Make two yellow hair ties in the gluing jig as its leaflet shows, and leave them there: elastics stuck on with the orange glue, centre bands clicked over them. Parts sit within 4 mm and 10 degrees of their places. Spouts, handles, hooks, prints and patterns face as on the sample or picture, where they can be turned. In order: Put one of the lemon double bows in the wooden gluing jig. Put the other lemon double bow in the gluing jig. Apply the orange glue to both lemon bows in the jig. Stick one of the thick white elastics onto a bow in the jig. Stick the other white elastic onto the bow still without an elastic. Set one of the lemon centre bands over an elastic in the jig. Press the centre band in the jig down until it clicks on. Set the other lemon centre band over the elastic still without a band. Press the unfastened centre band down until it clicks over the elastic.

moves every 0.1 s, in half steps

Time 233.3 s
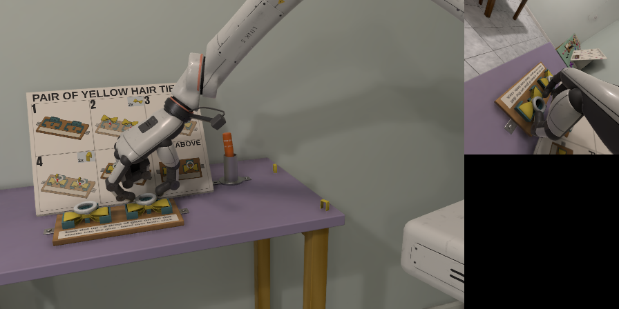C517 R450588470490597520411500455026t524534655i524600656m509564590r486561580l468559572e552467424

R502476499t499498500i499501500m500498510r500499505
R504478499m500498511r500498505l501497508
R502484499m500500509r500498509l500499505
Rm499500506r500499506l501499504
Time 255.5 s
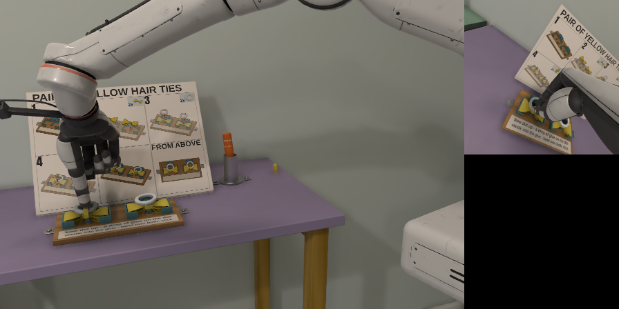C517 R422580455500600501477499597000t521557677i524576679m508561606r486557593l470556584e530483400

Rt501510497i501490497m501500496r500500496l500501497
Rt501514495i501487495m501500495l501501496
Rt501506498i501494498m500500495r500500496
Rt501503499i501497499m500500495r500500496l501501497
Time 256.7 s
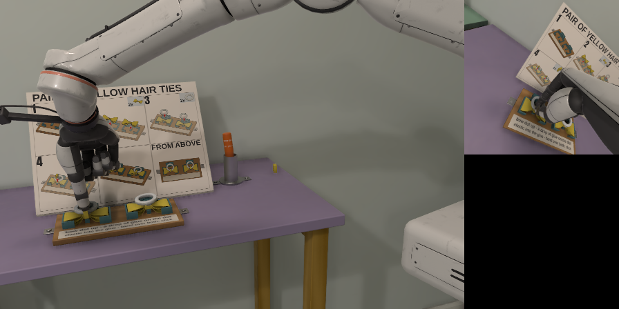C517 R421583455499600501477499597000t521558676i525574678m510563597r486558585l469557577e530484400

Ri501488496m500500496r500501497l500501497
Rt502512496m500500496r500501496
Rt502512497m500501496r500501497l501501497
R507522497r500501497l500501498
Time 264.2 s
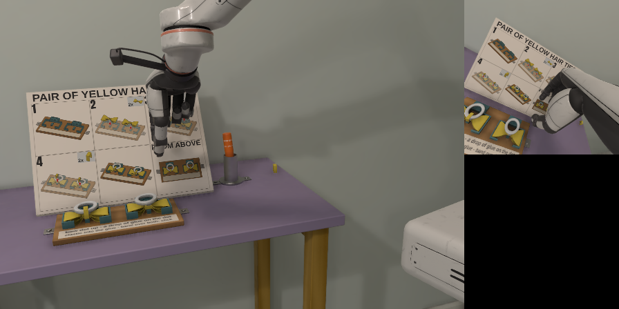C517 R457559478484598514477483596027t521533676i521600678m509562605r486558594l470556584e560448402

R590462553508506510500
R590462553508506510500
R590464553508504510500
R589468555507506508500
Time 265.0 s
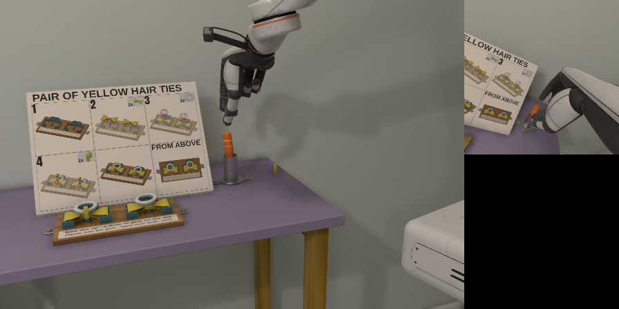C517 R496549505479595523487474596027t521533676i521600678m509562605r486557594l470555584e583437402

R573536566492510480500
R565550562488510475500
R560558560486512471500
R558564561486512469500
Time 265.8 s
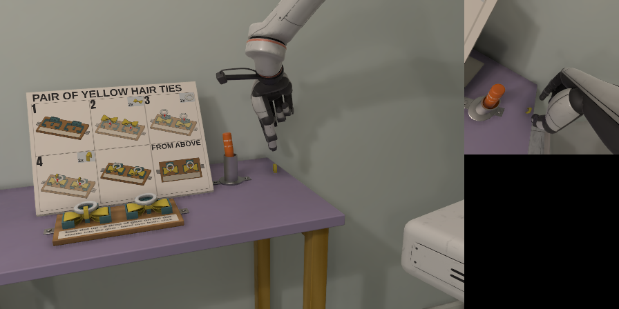C517 R524576530520598502497499600027t521533676i521600678m509562605r486557594l470555584e572453426

R523568519496504489500
R508542503
R502512499
hold
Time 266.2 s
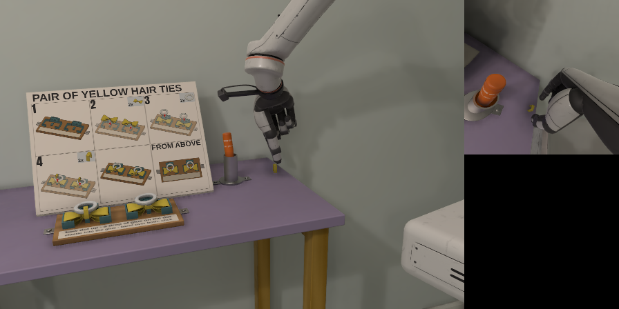C517 R526584531523597501498500600027t521533676i521600678m509562605r486557594l470555584e569459431

hold
hold
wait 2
R499500498
hold
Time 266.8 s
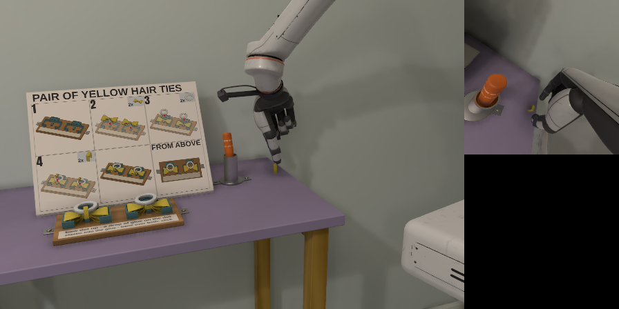C517 R525584531523597501498500600027t521533676i521600678m509562605r486557594l470555584e569459431

hold
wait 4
R502514499t500504500i500495500
R502530499
R502534499t500504500i500495500
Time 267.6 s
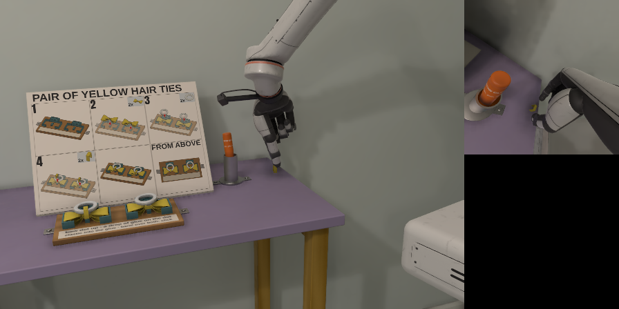C517 R525587531523597501498500600022t521536676i521597678m509562605r486557594l470555584e568461433

R502524499t500503500i500494500
R502512499t500503500
Rt500503501i500494500
Rt500503500i500494500
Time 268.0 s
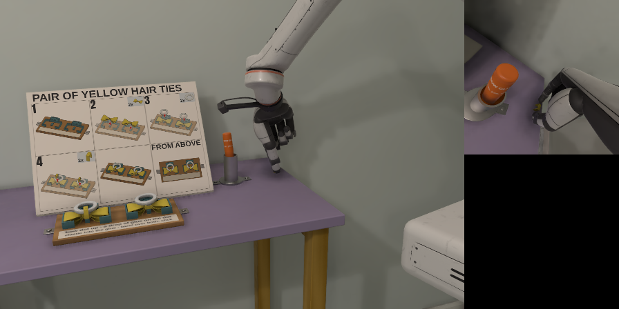C517 R525591531523597501498500600016t521539677i522591678m509562605r486557594l470555584e567462434

Rt500504500i500494500
Rt500505500i501494500
Ri501494500
Rt500505500i501494500
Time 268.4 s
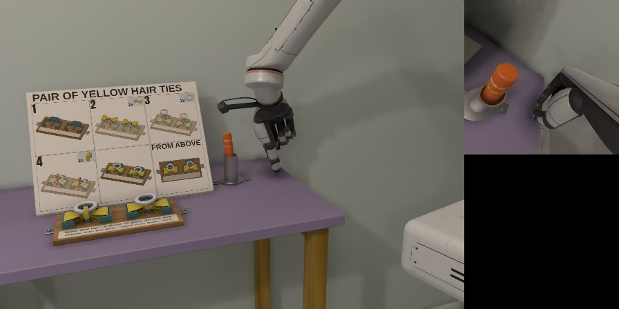C517 R525591531523597501498500600007t522544677i523584679m509562605r486557594l470555584e567462434

Rt500505500i501494500
Rt500501499i500498499
Rt501507498i501493497m500500499r500500499l500500499
Rt501513496i502487495m500499495r500500496l501500496
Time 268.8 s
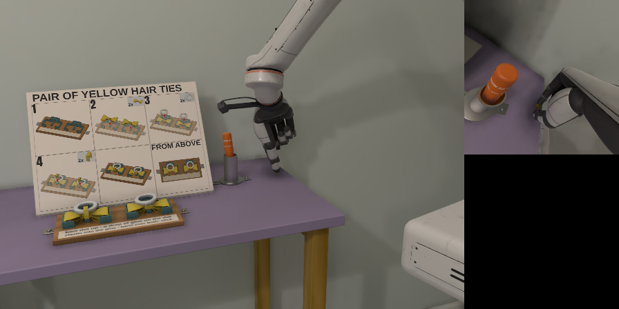C517 R525591531523597501498500600004t522546677i523581678m509562605r486557593l470555584e567462434

Rt501517495i502484494
R502494499m500500495r500500496l501501496
R502472499m500500495r500500496l501501496
R500448494501500502500r500500496
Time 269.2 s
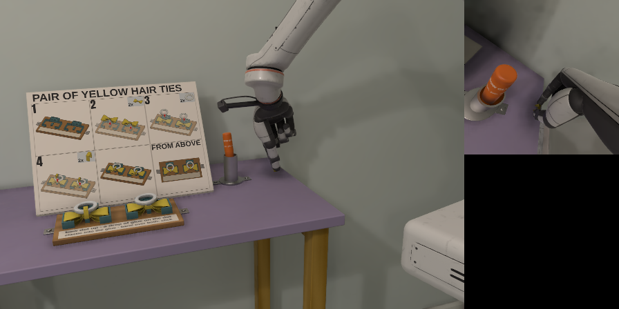C517 R525589531523597501498500600002t521547676i523580678m509562599r486557588l470556579e567461433

R490436474505498507500m500500496r500501496l500501497
R479440448509494512500m500500496r500501496l500501497
R471448427512492519500
R466454414513492523500m500500496r499501496l500501497
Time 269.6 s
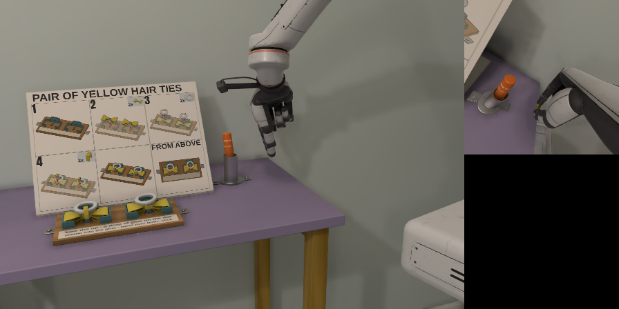C517 R520576522514599508494493600002t521547676i523580678m509562594r486558583l470557575e572450422

R464460409513490523500
R464462409515490522500t502516496m500501497r499502498l500501498
R462462410513490523500
R461464412511490523500m500502498r500502499l500501499
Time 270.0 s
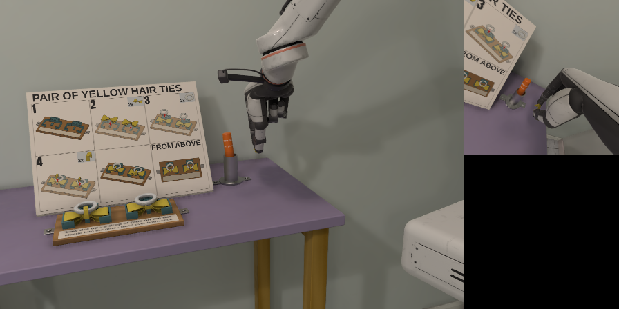C517 R511567503496598520489480597003t521547676i523580678m509563591r486559581l469559573e579441408

R454468415509490518500
R444476419507492512500
R432486426502492506500
R422496434497494499500
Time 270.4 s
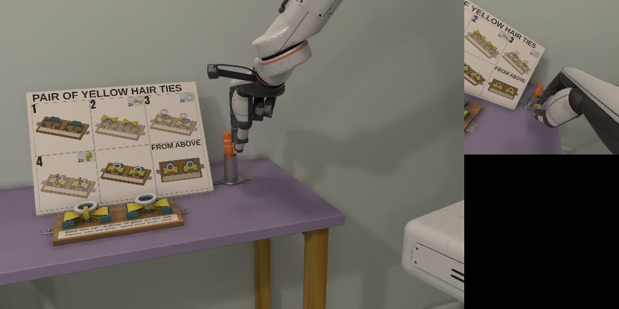C517 R498562486485596525485472595004t521547677i523580678m510564589r486560580l469560572e580438399

R414504446492494490500
R408512452487494484500
R402520459486496480500
R402524464484496476500
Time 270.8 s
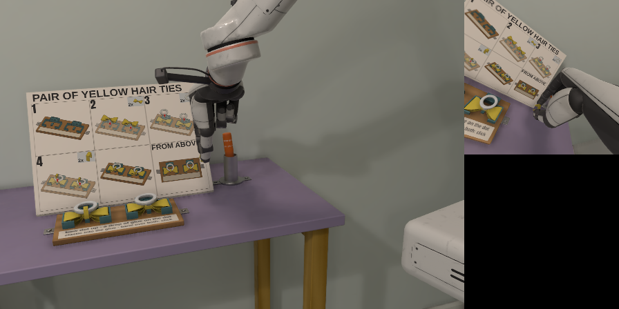C517 R481564476493598520480479596004t521547677i523580678m510564589r486560580l469560572e568443399

R401526466483496474500
R403526467484496476500
R408528470485496478500
R415530471486496480500
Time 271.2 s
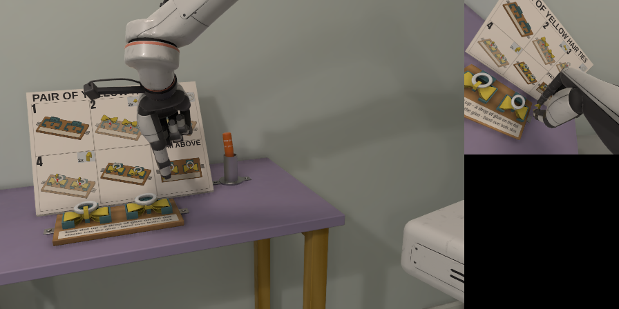C517 R458571467514599507476497597004t521547677i523580678m510564589r486560580l469560572e548458401

R445540481490496487500
R477548492
R498532501
hold
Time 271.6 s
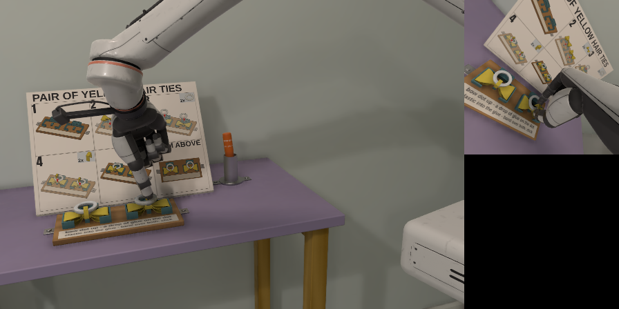C517 R451581464521598503475503597004t521547677i523580678m510564589r486560580l469560572e539469403

R503496501
hold
R503498501500500500500
hold
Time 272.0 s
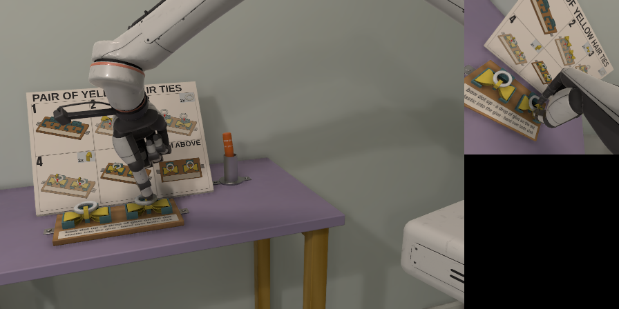C517 R451581464520598503474502597004t521547677i523580678m510564589r486560580l469560572e540469403

hold
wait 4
Rt503516495r500501499
R504496499
hold
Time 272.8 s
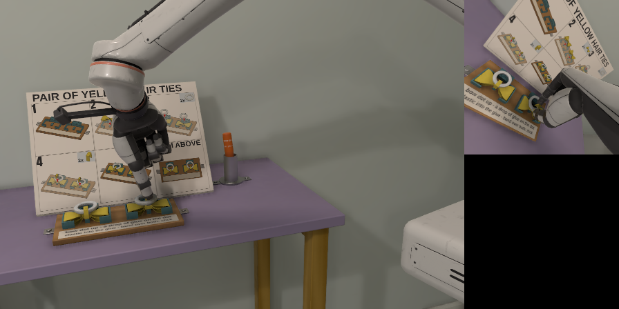C517 R451580464520598503475503597004t522547676i523580678m510564589r486561579l469560572e540469403

hold
hold
R503498501497502499500
R503500503494504496500
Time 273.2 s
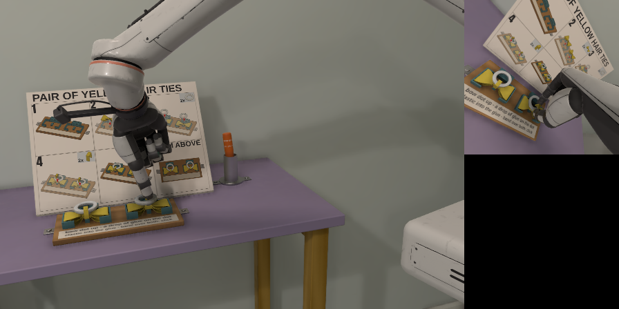C517 R451580464521598501475504597004t522547676i523580678m510564589r486561579l469560572e540469403

R503504503494504496500
R503508501497502497500
R502508499
R502508499
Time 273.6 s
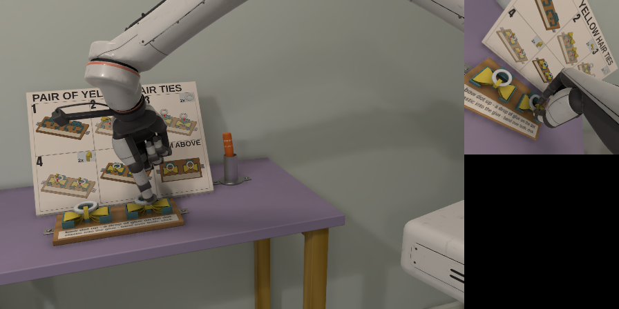C517 R451582465523597499477507597004t522547676i523580678m510564589r486561579l469560572e538471404

R502508499
R502510499
R502510499
R504508499
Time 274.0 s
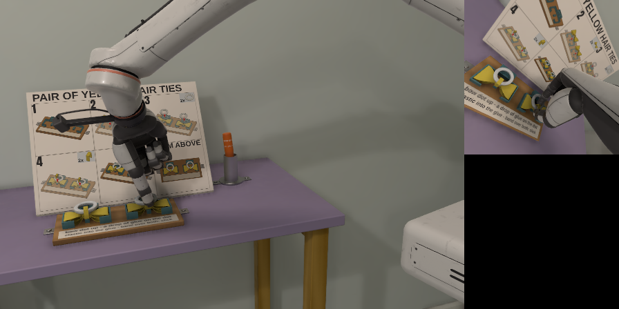C517 R451585465523597499477507597004t522547676i523580678m510564589r486561579l469560572e537473404

hold
R502498499
hold
hold
Rt501511497i502489497
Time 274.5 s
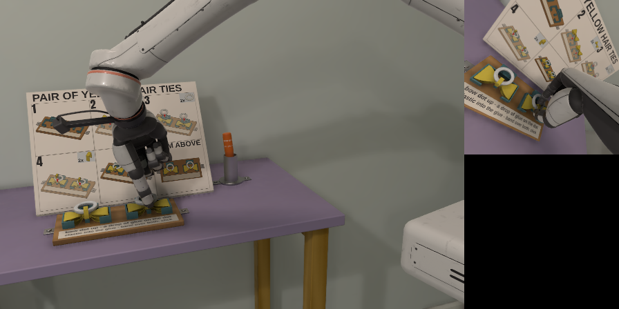C517 R451585465523597499477506597004t522547676i523580678m510564589r486561579l469560572e537473404

Rt500503499i500497499
R504498499t500499500i500501500
Rt500499500
Rt500498500i500502500
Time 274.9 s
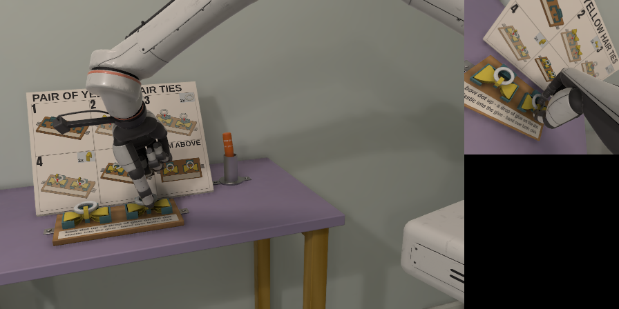C517 R451585464523597499477506597006t522545677i523581678m510564589r486561579l469560572e537473404

Rt500498500i499503500
Rt500496500i499508500m500500503r500499502l500499502
Ri499509500m500497506r500498506l501498505
Rt500499500i499510500m500496508r500495507l502496506
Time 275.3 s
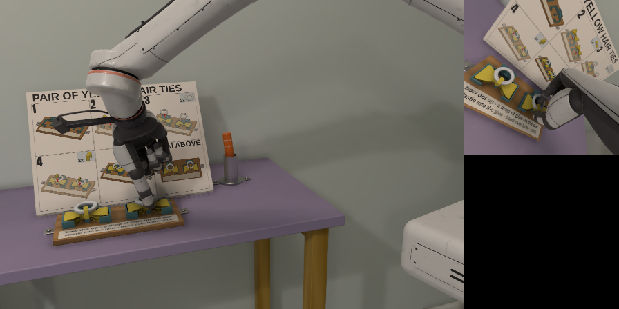C517 R451585464523597499477506597010t521542677i523583677m510564591r486560581l469559573e537473404

Rt500502500i498510501m499500507r500498508l501498507
Ri498510502m499501506
R503498501i498510502m499501507r500501505l500500504
Rm500499505r500500503
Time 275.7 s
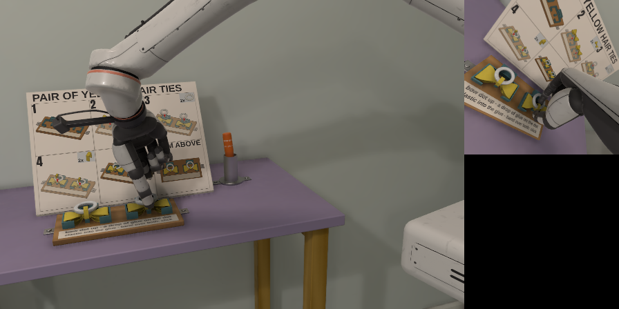C517 R451585464523597499477507597010t521543677i522587676m509562601r486558590l469556581e537473404

Ri498510503m500500503r500500503l500500503
Ri498510503m500500502r500499502
Rm499501502l501500502
R503498501i499511503
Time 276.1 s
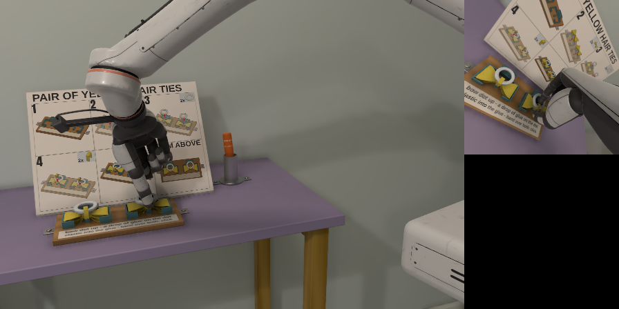C517 R451585464523597499477506597010t521543677i522587677m509562605r486557593l469556584e537472404

R503492501
R503480503i499511502
R504472505499500503500
R507476502501502514500
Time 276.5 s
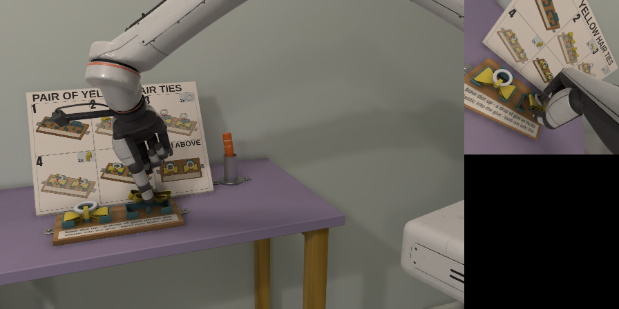C517 R451581464522597499477507597015t521543677i522597680m508562606r486557594l470556585e539471404

R511484500504502526500i501496499m499499499
R512488497504500531500i501493499
R510490498503500529500i501493499
R506494498500502517500i501496499m499500500
